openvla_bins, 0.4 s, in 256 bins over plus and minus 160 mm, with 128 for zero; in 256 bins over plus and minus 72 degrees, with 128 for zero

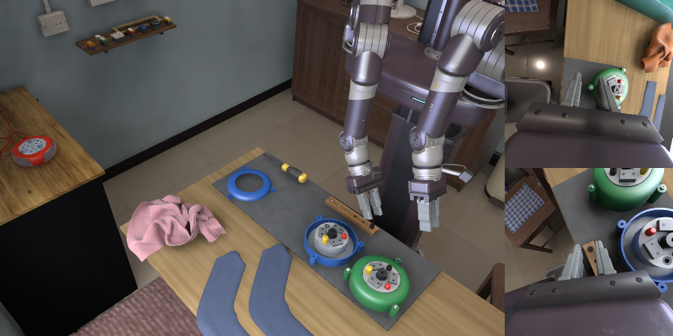R 351 131 1202, 28 95 11, -89 30 -34, 26. L 452 144 1051, 11 98 19, -75 21 -63, 29. Base. Camera 976, 0 -75 -67

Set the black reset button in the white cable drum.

131 135 129 129 128 128 71 128 128 128 128 128 128 80 128 128 128
